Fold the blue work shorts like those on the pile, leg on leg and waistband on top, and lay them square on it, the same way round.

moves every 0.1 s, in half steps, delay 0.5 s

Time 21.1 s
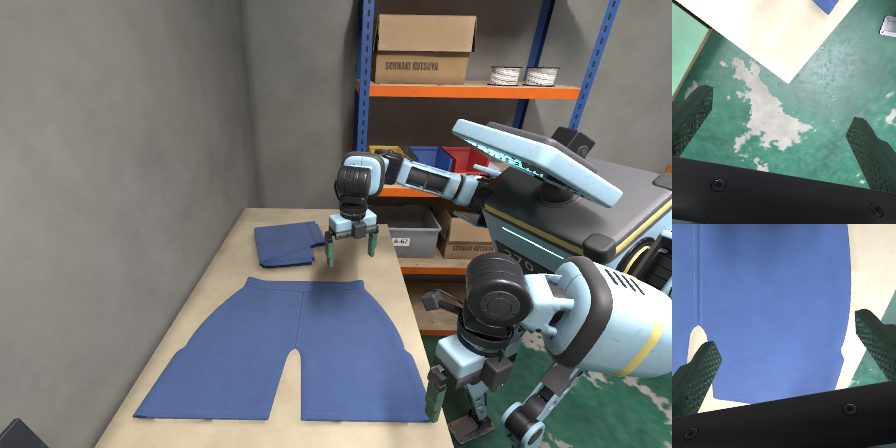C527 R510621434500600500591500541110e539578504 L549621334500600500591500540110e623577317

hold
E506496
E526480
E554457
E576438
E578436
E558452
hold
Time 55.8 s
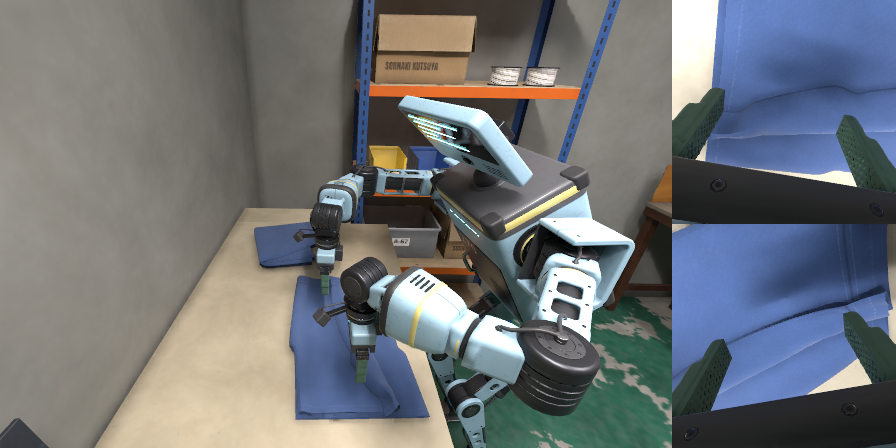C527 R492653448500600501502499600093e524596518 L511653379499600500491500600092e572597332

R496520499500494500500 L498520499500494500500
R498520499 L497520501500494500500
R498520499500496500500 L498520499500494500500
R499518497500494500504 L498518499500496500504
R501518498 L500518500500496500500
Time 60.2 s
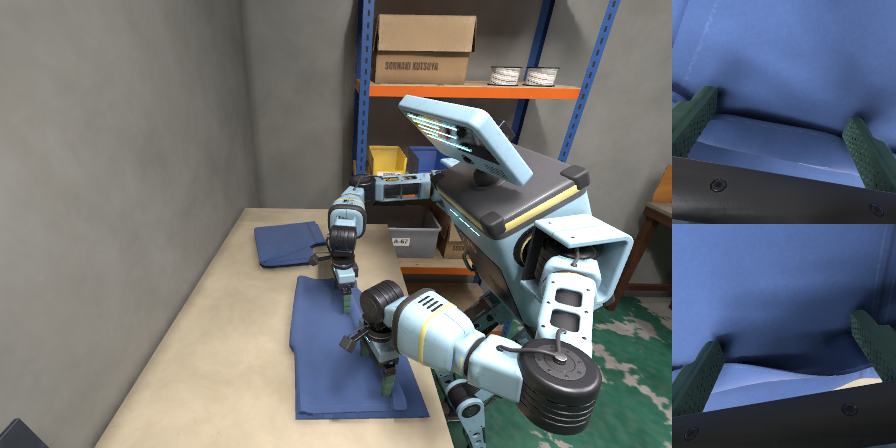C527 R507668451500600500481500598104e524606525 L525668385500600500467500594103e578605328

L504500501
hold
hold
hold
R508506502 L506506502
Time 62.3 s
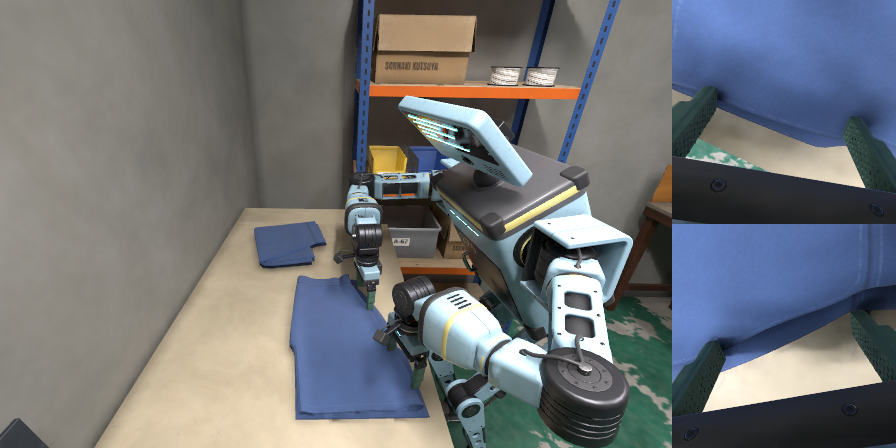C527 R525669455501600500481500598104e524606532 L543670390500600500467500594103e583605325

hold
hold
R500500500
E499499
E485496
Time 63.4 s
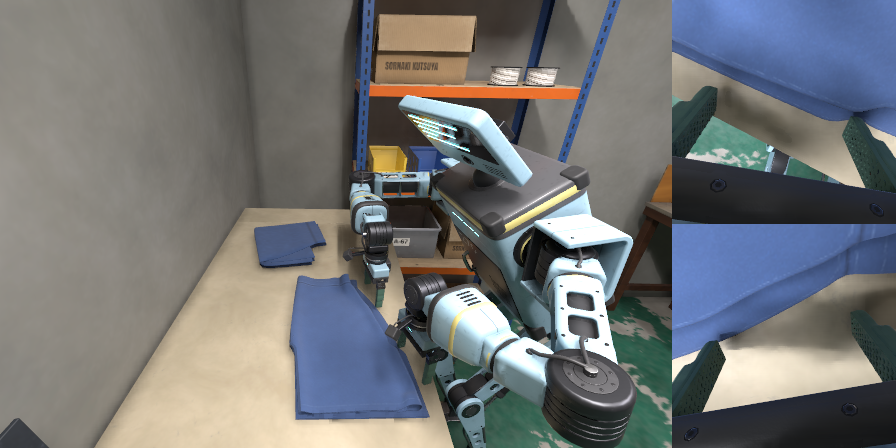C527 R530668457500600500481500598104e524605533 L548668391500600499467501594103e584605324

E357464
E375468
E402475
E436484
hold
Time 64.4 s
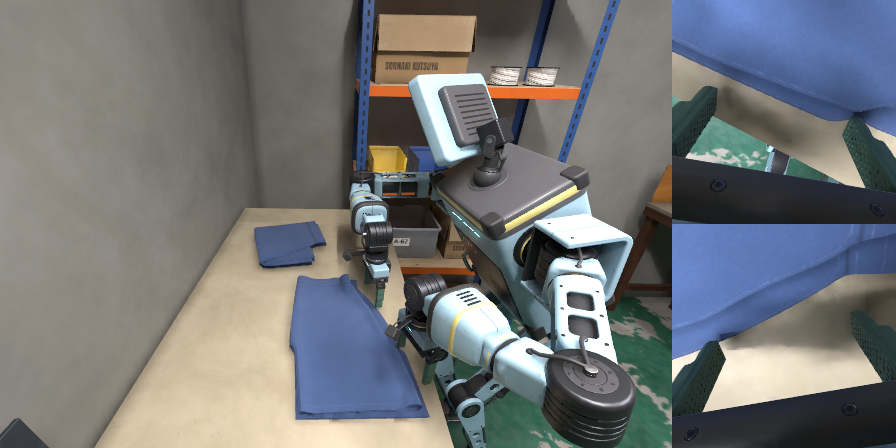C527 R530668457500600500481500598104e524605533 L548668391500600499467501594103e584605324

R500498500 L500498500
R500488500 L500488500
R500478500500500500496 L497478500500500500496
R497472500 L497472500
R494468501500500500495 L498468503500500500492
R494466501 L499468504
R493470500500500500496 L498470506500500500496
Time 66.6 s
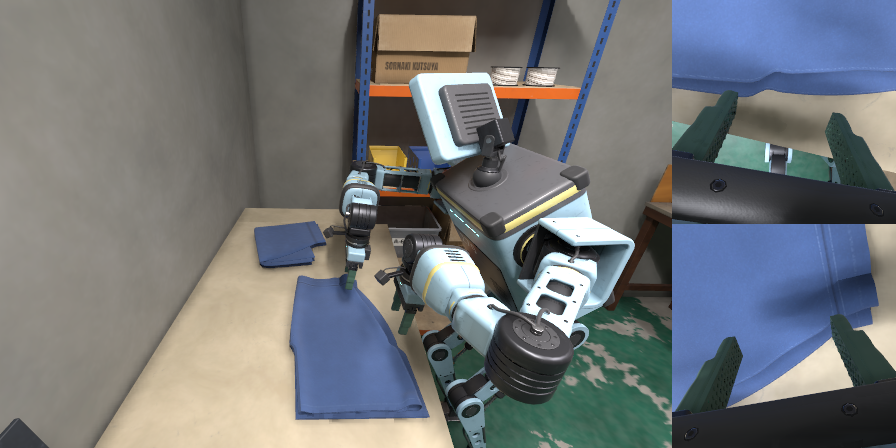C527 R504652453483599503506498600069e524595528 L539652417483598502501499600069e563597340

R451500490501508506500 L486500551501512506500
R472500495 L492500531
R490500500
R500500500499500502500
hold
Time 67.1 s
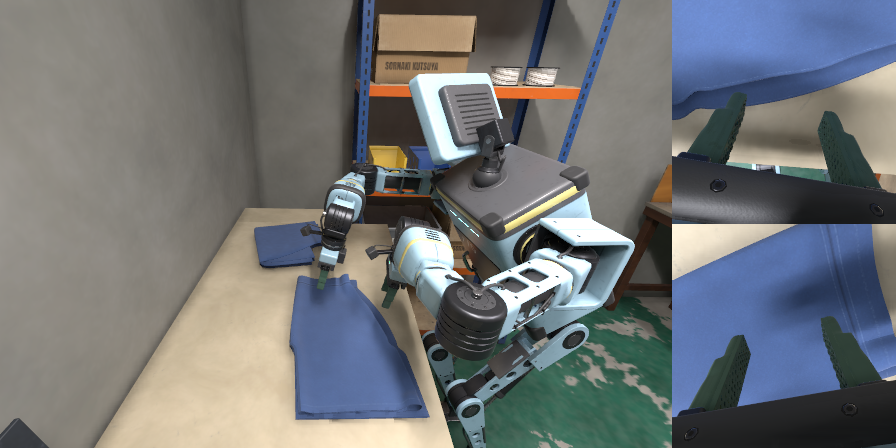C527 R486652451477597504516500599059e524595520 L534651434476597504515500599060e551597357

R500500500
B501501501
B505504511
L498500499 B513511528
B520517544
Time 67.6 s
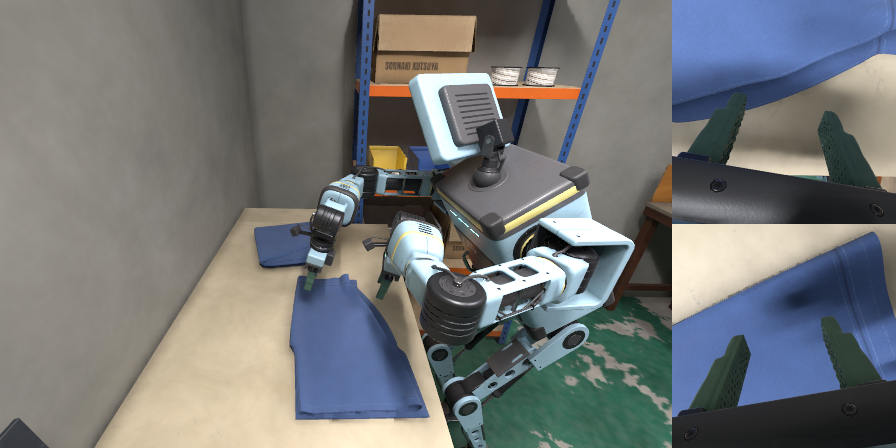C527 R481652450475597505518500598059e524596518 L533651440475597505518500598060e549597360

B524520551
B522519547
R501498501 B516513533
B506505515
L503498506499500501500
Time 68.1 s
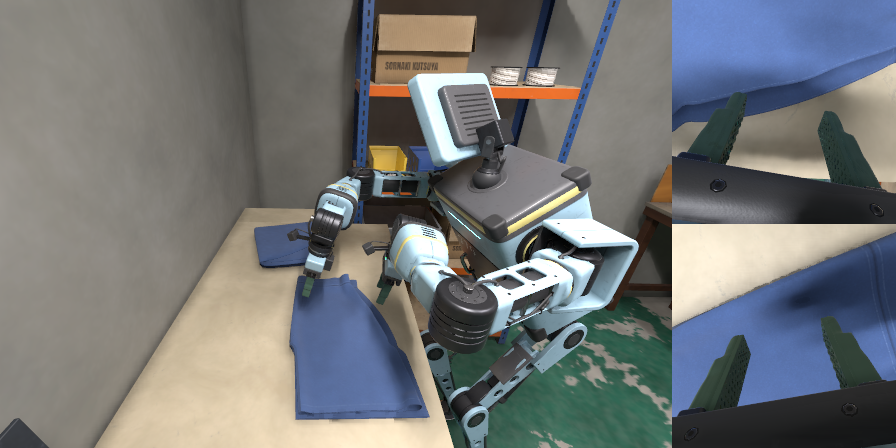C527 R479651434475597502511500599059e516596505 L531651428474597503511500599060e553597349

hold
hold
hold
L499500499
hold
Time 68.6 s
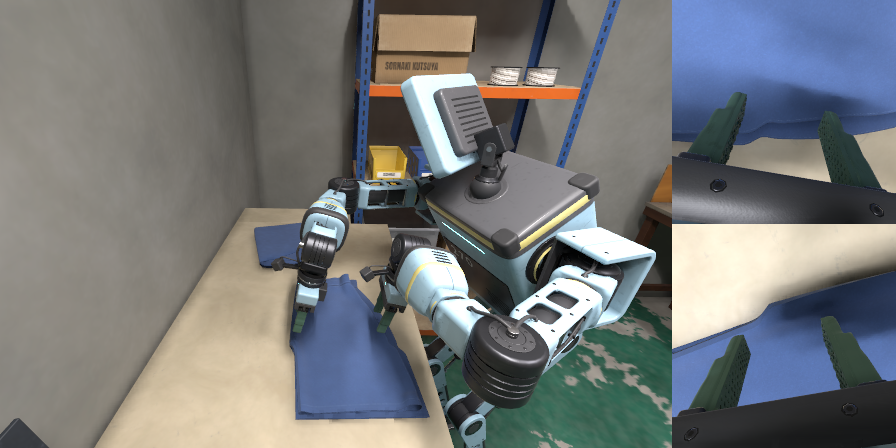C527 R476652411475597500501500600059e506595486 L529651410474597501501500600060e559597335

hold
hold
E502501
E516505
E543514
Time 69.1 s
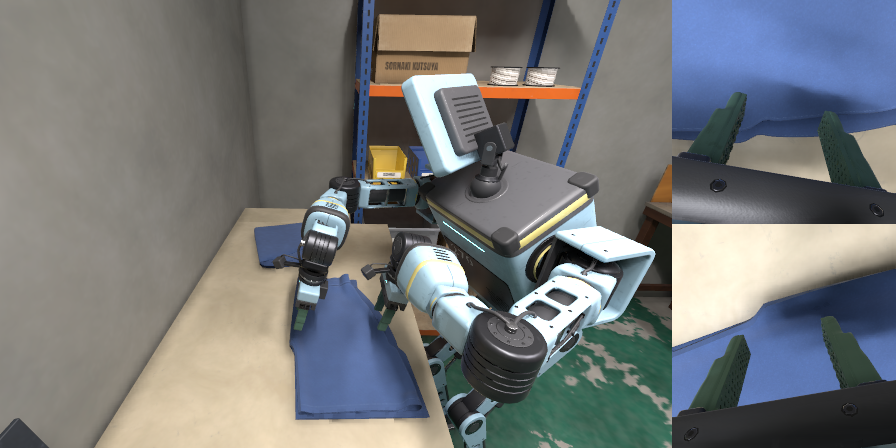C527 R476651411475597500501500600059e506595486 L529651411474597500501500600060e559597335

E577525
E608535
E631542
E641545
E639545
E623540
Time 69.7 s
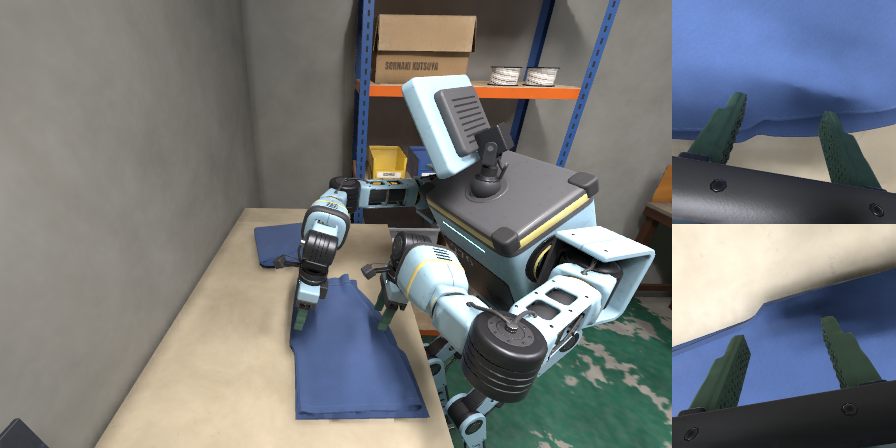C527 R476652411475597500501500600059e506595486 L529651411474597500501500600060e559597335

E596531
E560519
hold
hold
hold
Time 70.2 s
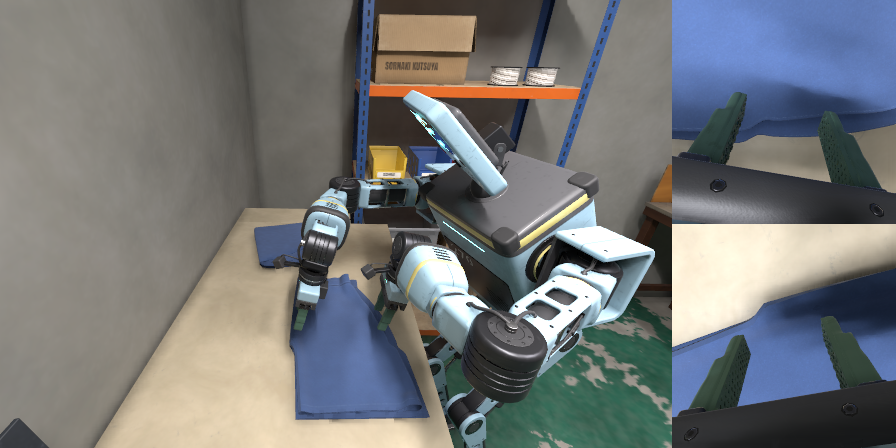C527 R476652411475597500501500600059e506595486 L529651411474597500501500600060e559597335

hold
hold
hold
R500508500500500500503 L500508500500500500503
R502516501 L502516501
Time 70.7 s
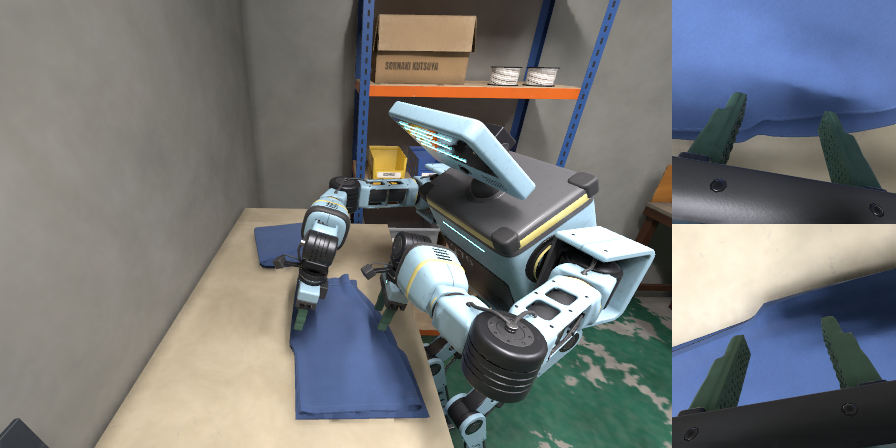C527 R476652411475597500501500600059e506595486 L529651411474597500501500600060e559597335

R502522501 L502522501
R502526501 L501526503
R502530501 L501530503
R502532501 L500532500
R502532501 L500532500
R502532501 L502532501
R501530503 L502530501
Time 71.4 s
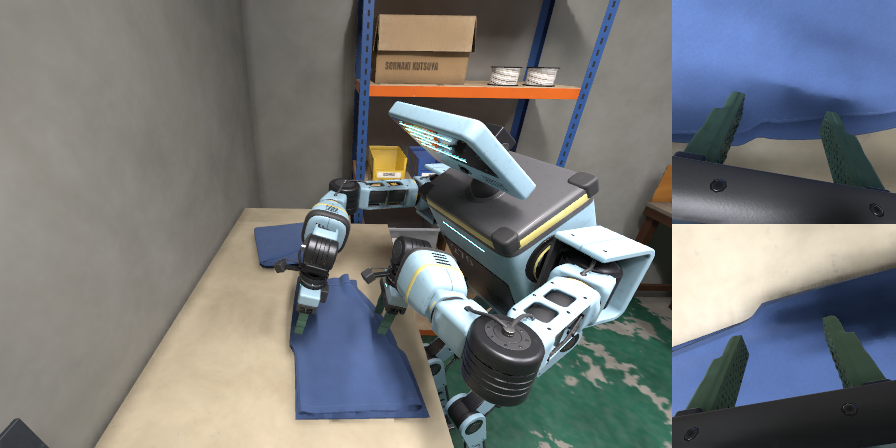C527 R477657411475597500501500600062e506598486 L529657411474597500501500600063e559600335

R502526501 L501528503
R502524501 L501524503
R500518500499500502500 L500518500
R500510500 L500510500
hold
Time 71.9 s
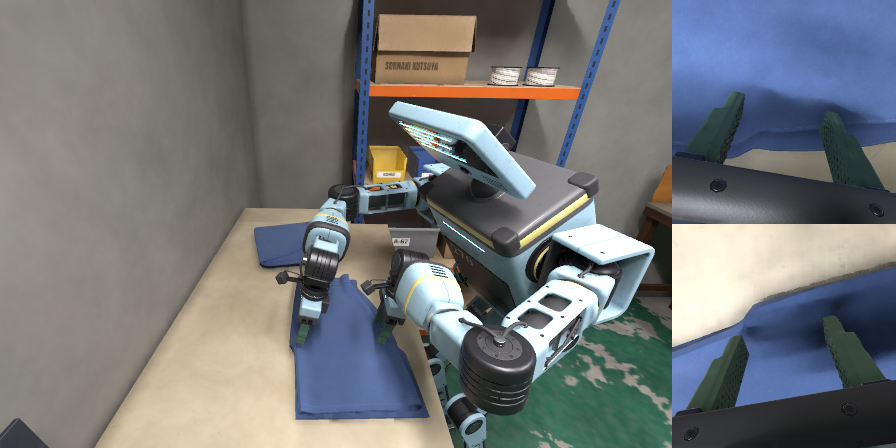C527 R477665412475597500501500600062e506603486 L529664411474597500501500600063e559605336

hold
hold
L500502500
R498504499 L500504500
R497506501 L498506499
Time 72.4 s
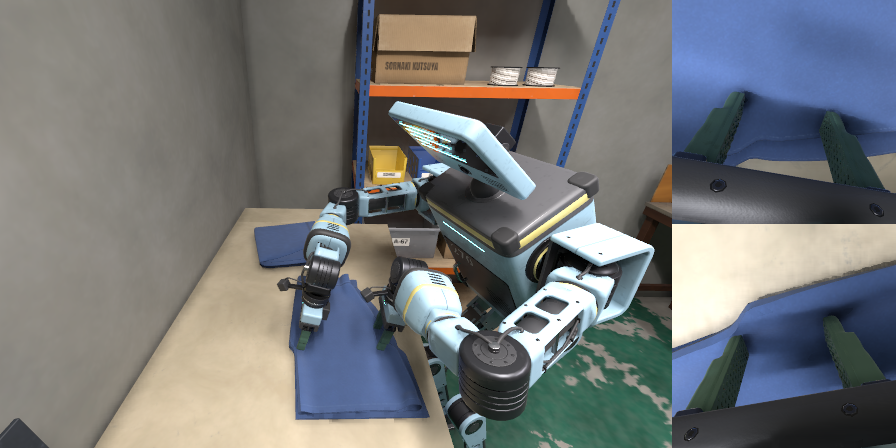C527 R478669412474597500501500600062e506605486 L530668411474597500501500600063e559608336

R498508499 L498506499
R498508499 L498506499500500500497
R498508499 L498506499500500500496
R497506501 L498506499
R497506501 L497508501500500500503
hold
R498506499
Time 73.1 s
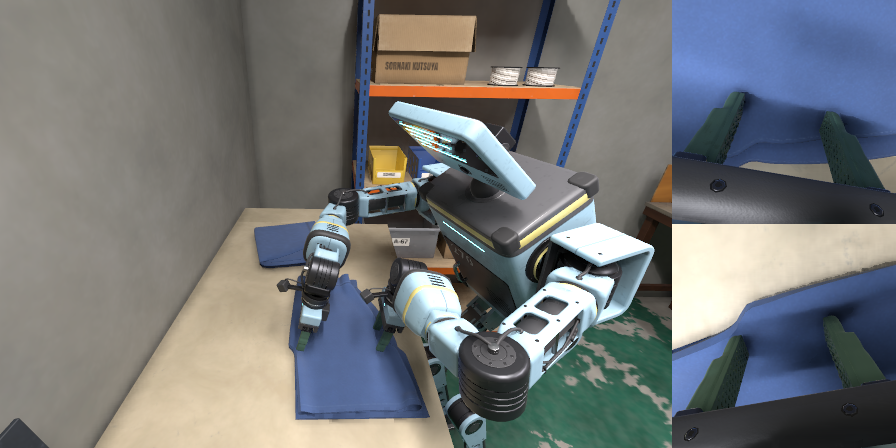C527 R477670412474597500501500600063e506606486 L529670411474597500501500600060e559609336

R498508499500500500495 L498506499500500500495
hold
hold
R497508501503500499497 L500508500
hold
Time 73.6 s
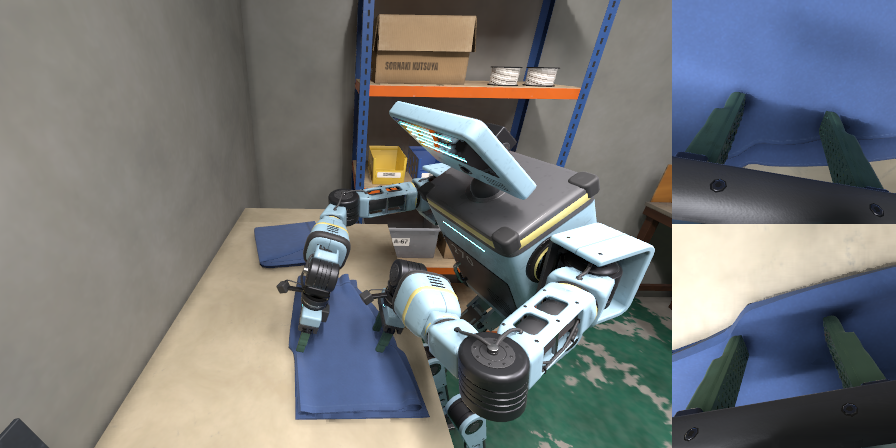C527 R477670412474597500501501600063e506606486 L529670411474596500501500600062e558609336

hold
R497506501500500500497 L500506500501500498495
hold
R497508501500500500497 L498508499500500500497
hold
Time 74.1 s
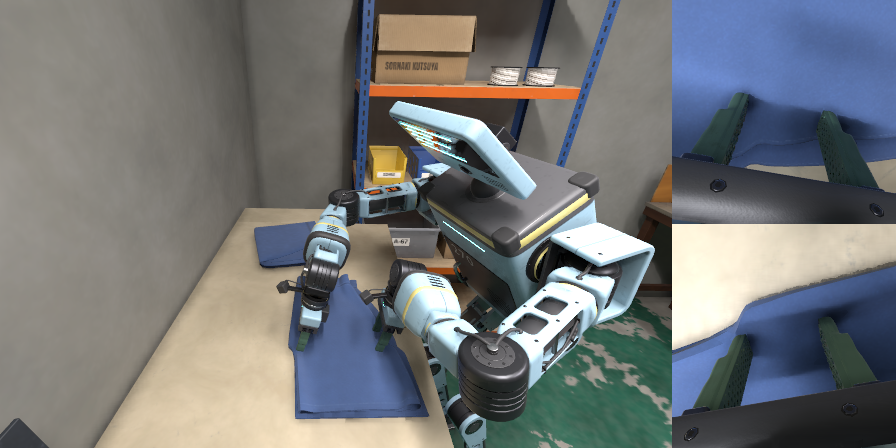C527 R477670412474597500501500600055e506606486 L529670411473596500501500600057e558609336

R500508500500500500497 L500508500501500498497
hold
R499508502502500501497 L500506500500500500497
hold
R500508500501500498496 L500508500500500500496
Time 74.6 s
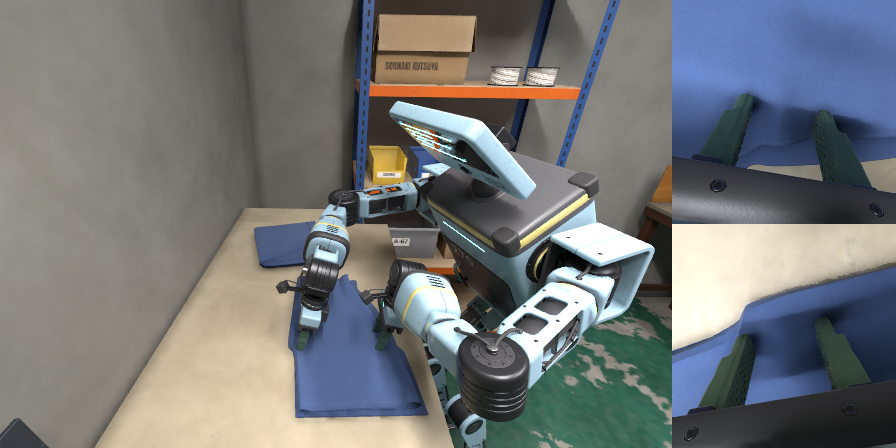C527 R477670412474597500500501600050e506606486 L529670411473596500501500600050e558609336

hold
L500508500501500498500
hold
R499508502500500500494 L500508500501500498494
hold
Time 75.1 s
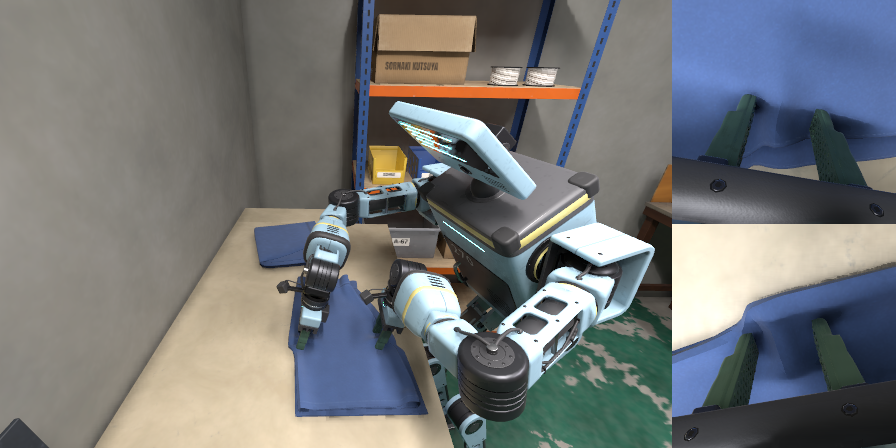C527 R477670412473596500500500600042e506606486 L529670411473596500501500600042e558609336

hold
hold
R498508499503500499494 L500506500500500500494
hold
R499508502500500500500 L501508498
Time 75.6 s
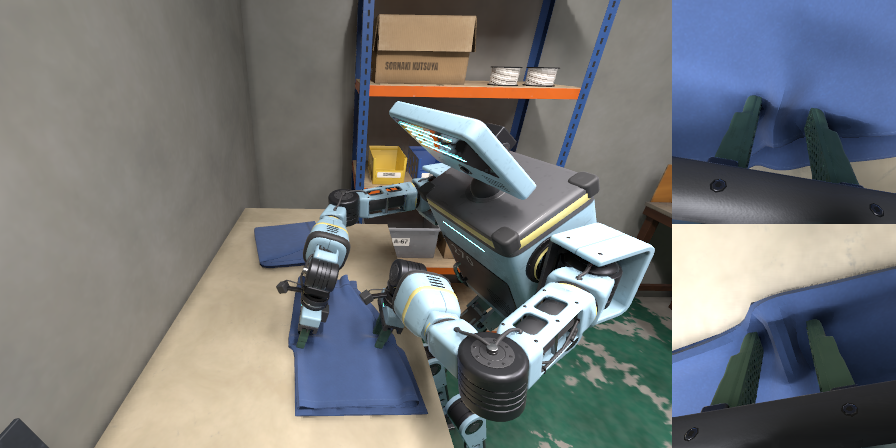C527 R477670412474596499501501600037e506606486 L529670411474597500501500600037e558609336

R499508502
R499508502500500500495 L500508500501500498494
hold
R498508499503500499497
hold
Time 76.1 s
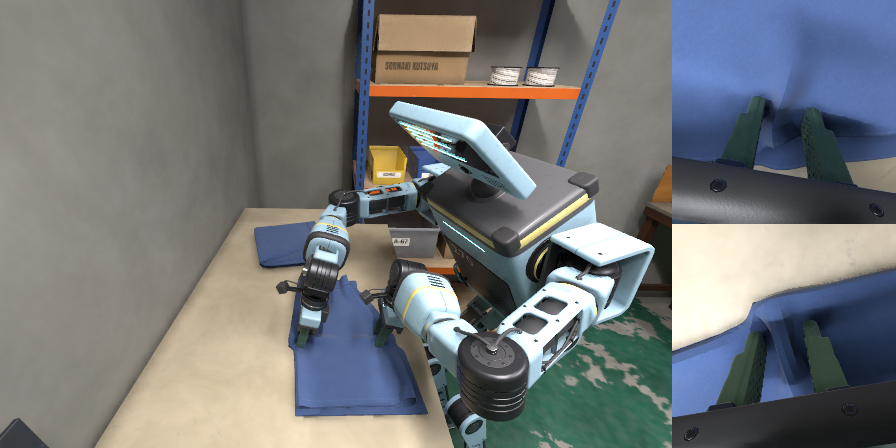C527 R477670412474597500501500600031e506606486 L529670411474596500501500600031e558609336

R499508502500500500496 L500508500500500500494
hold
hold
hold
R499510502503500499494 L500508500501500498494
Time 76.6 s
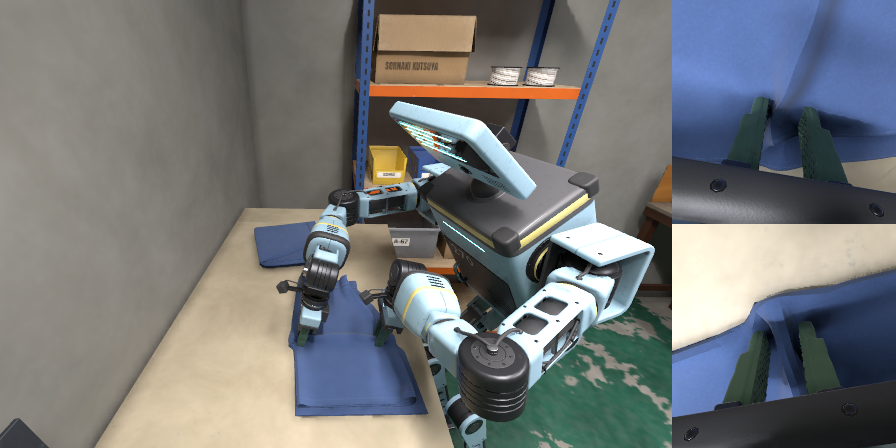C527 R477670411474597500501500600025e506606486 L529670411474597500501500600026e558609336

hold
R499508502
R499508502500500500500
R499508502500500500494 L501508498500500500494
hold
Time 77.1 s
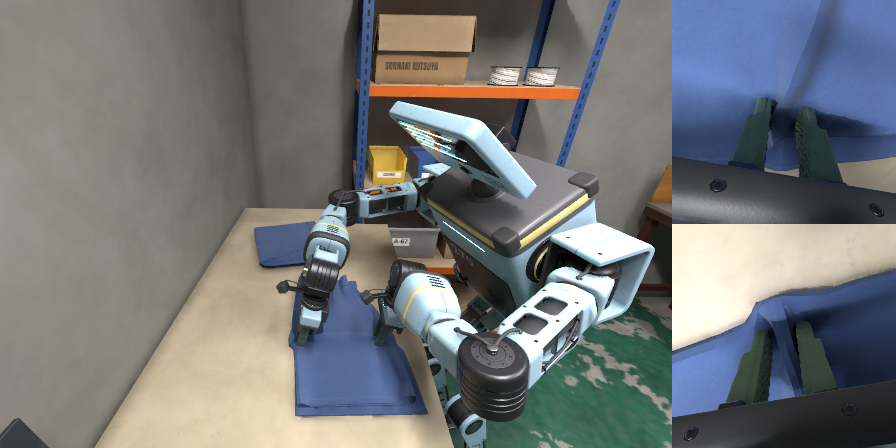C527 R477670412474596500501501600017e506606486 L529670412473596500501500600017e558609336

L501508498
hold
R499510502501500498496 L501508498499500497494
hold
R499508502
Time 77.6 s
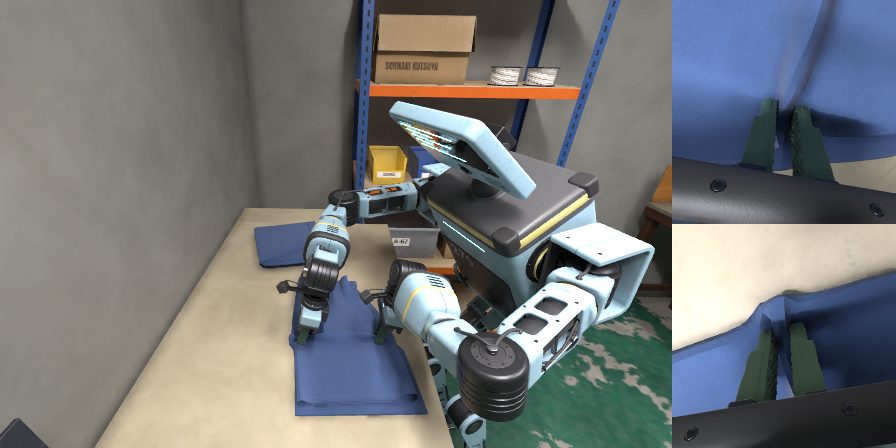C527 R477670412474596500501501600012e506606486 L529670412473596500501500600013e559609336

R499508502502500501500 L501508498
R499508502502500501494
R499508502502500501494
R499508502501500498495
R499508502501500498495 L500510500
hold
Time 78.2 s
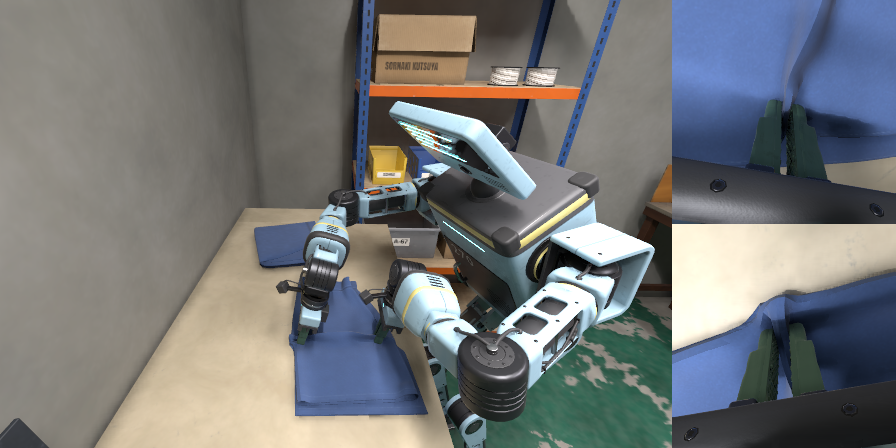C527 R477670412474597499501501600011e506606486 L529670411474596500501500600006e558609336

L501508498
hold
R498510499502500501490
hold
R499508502
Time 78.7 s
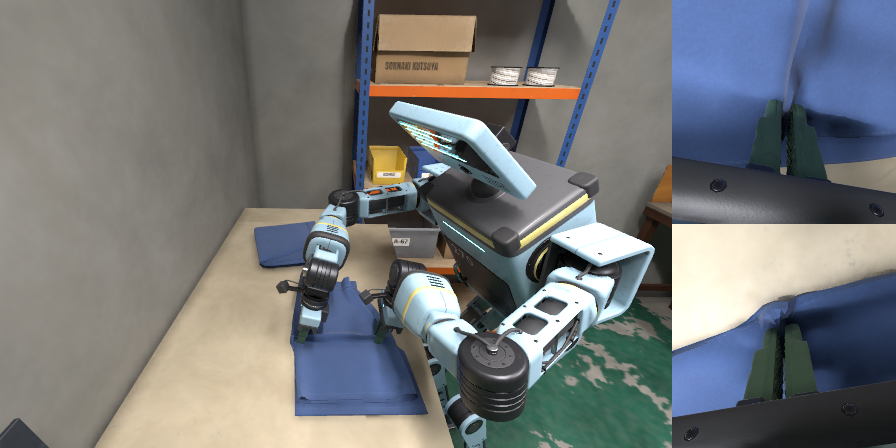C527 R477670412474597500501501600005e506606486 L529670411474596500501500600006e558609336

hold
hold
hold
hold
hold
hold
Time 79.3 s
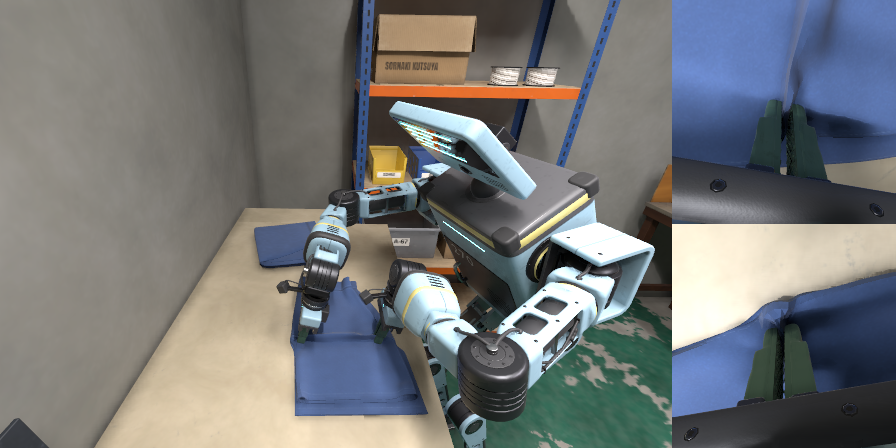C527 R477670412474596500501500600004e506606486 L529670411474596500501500600006e558609336

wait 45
R500506500 L501506498
R500504500 L501504498
R498500499 L500500500
R500494500 L500494500
R500488500 L500488500
R499482502 L500484500
R499480502 L500480500
R500478500 L500478500500500500495
R498478499 L501480498
R498478499 L500480500
R500482500 L502480501
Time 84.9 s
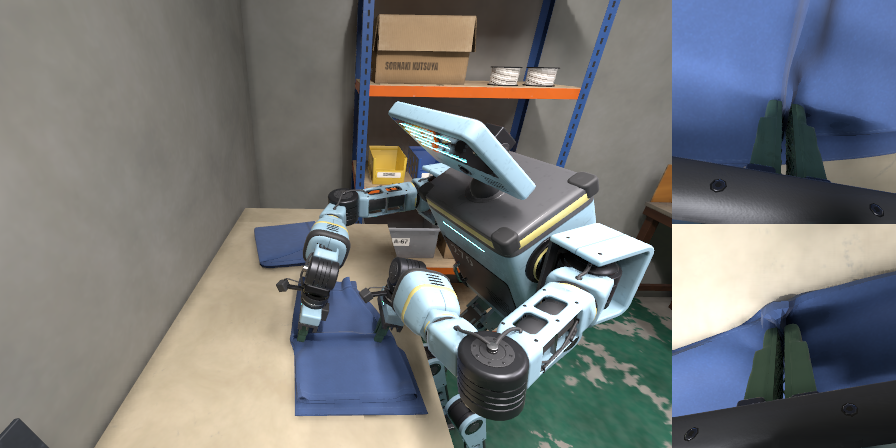C527 R477668412474596500500500600004e506605486 L529668411474597500501500600005e558608336

R500484500 L502484501
R500488500 L500488500
R498490499 L500490500
hold
R500498500
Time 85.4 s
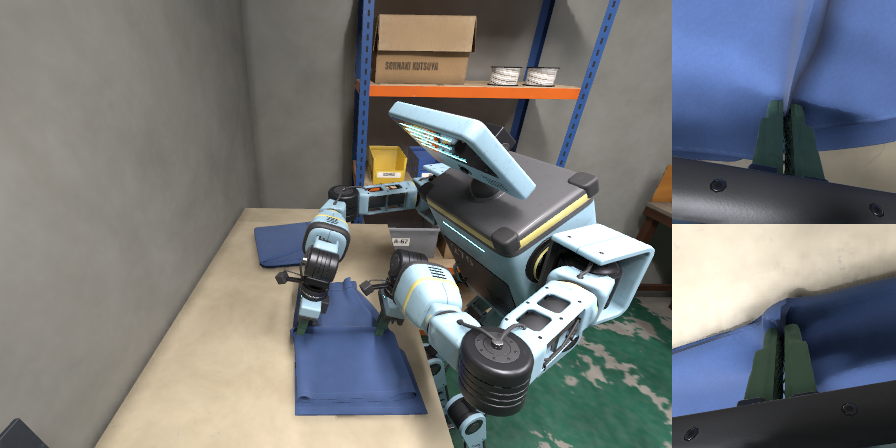C527 R477662412474597500500500600004e506602487 L529662411474597500501500600004e558605336

hold
hold
hold
hold
R500502500 L500502500
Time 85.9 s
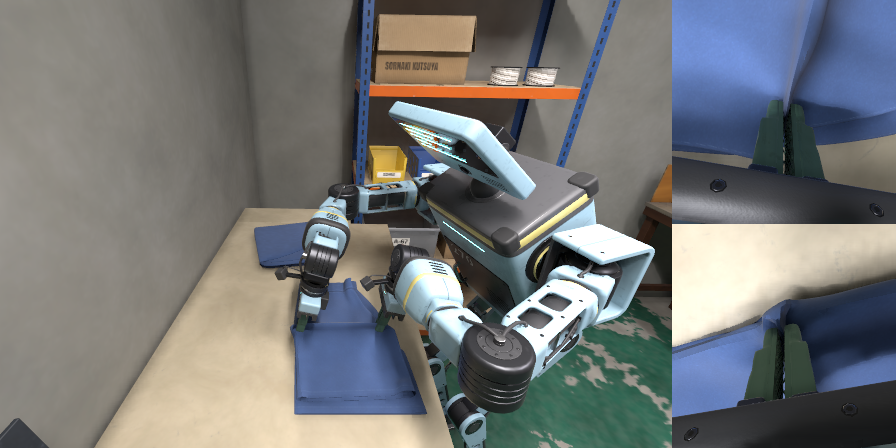C527 R477660412474597500500500600004e506601487 L529660411474597500501500600004e558604336

R500506500 L500506500
R500512500 L500512500
R500516500 L500516500
R500518500 L500518500
R500520500 L500520500
R500520500 L500520500
R500520500 L500520500
R500518500 L500518500e500504500
R500518500 L500516500
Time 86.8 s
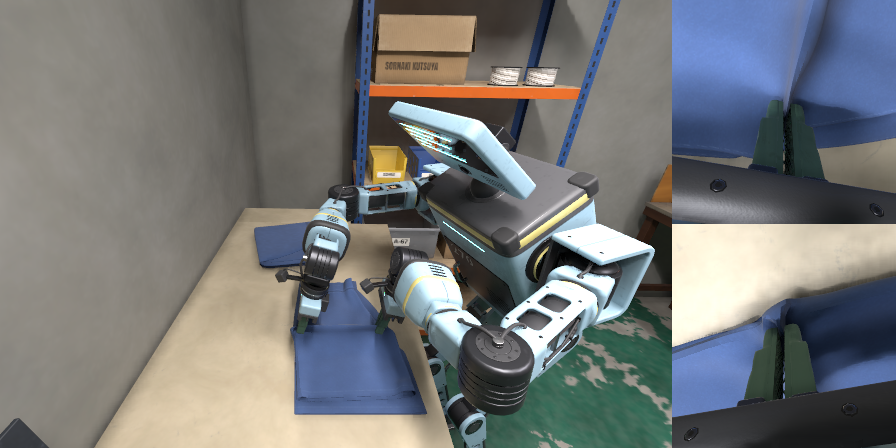C527 R477663412474596500501500600004e506603487 L529663411474597500501500600004e558606336

R500512500 L500512500
R500508500 L500510500
hold
hold
R501502498 L501506498
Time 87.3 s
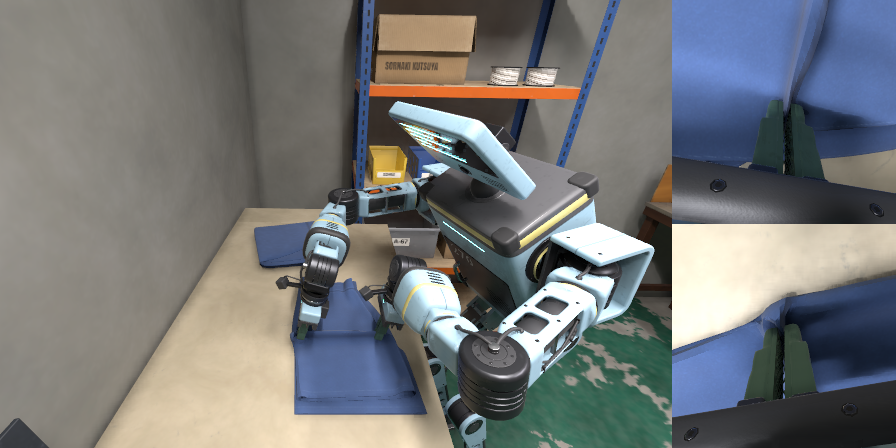C527 R477668412474596500501500600004e506606486 L529668411474597500501500600004e558608336

hold
hold
hold
hold
R498502499
R498504499
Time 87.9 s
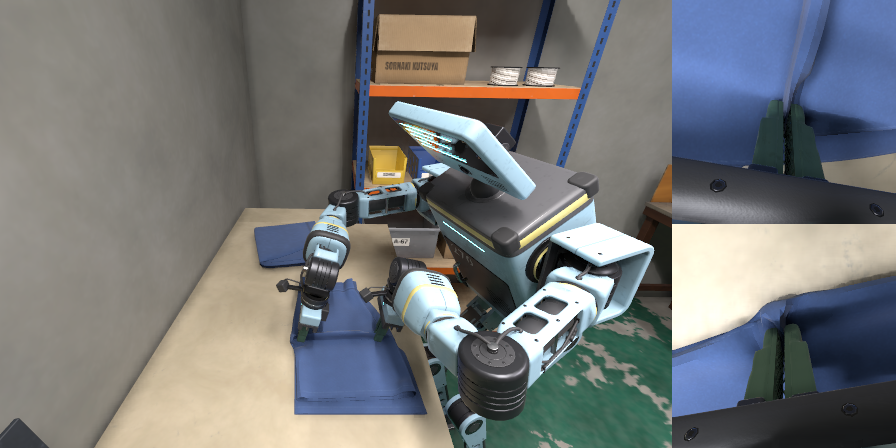C527 R477669412474596500500500600004e506607486 L529669412474596500501500600004e558609336

L501504498
hold
R498502499
R498504499500500500512 L501504498500500500512
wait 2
R500498500 L500502500
R500498500500500500512 L500502500500500500512
R500502500 L500502500
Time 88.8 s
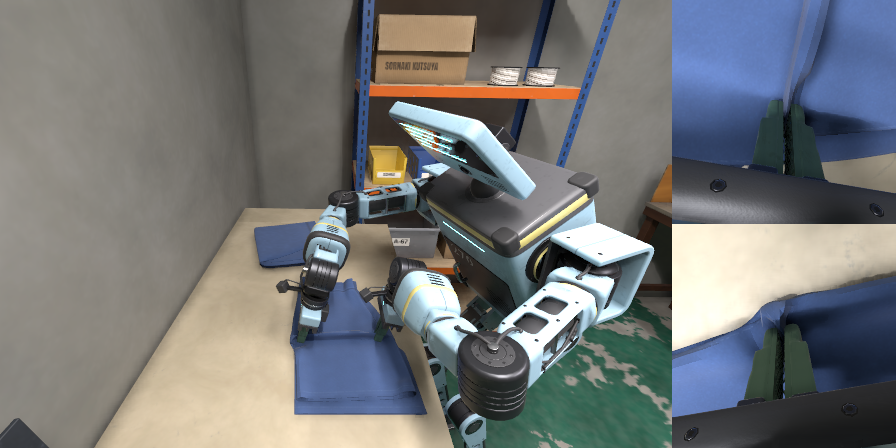C527 R477670412474596500500500600006e506607486 L529669412474596500501500600005e558609336

L498504499
R499504502
R499504502500500500513 L500504500500500500512
L500504500
hold
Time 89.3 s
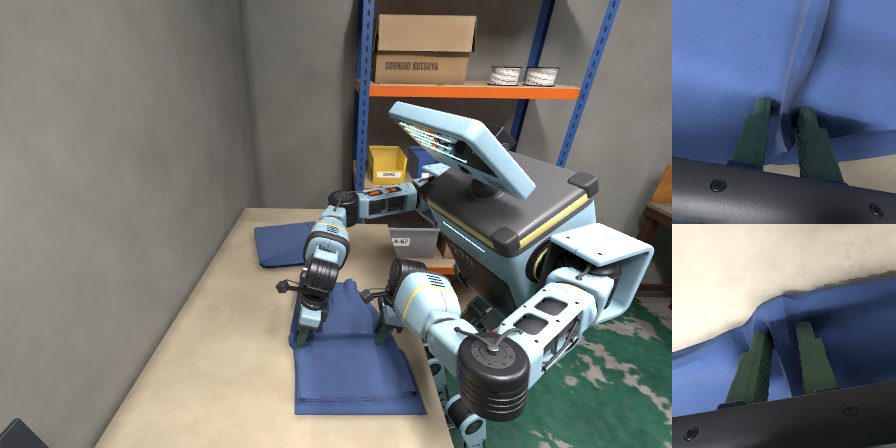C527 R477670411474596500500500600028e506607486 L529670411474596500501500600028e559609336

R498504499
L498504499
hold
hold
hold
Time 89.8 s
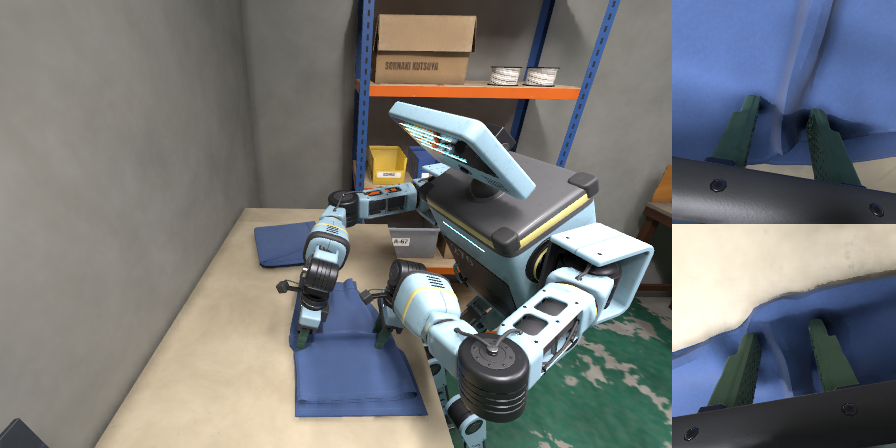C527 R477670412474596500500500600040e506607486 L529670411473596500501500600039e559609336

R500506500
hold
R498504499
hold
R500504500501500498512 L498506499501500498513
hold
L500504500
R498506499 L500504500
R498506499500500500510 L500504500500500500510
R500504500
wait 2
